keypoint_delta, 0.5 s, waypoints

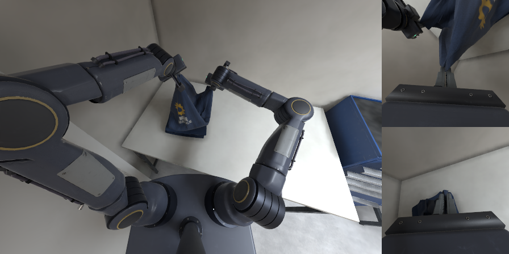R 140 518 639, 4 74 67, 90 26 -34, 6. L -64 359 527, 14 67 73, -87 44 -24, 3. Base. Head 0 57. Camera 1588, 0 84 54, 100 0 0

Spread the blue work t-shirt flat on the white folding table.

R555412453496484515495498504 L488455484493499502491487513 B500500500
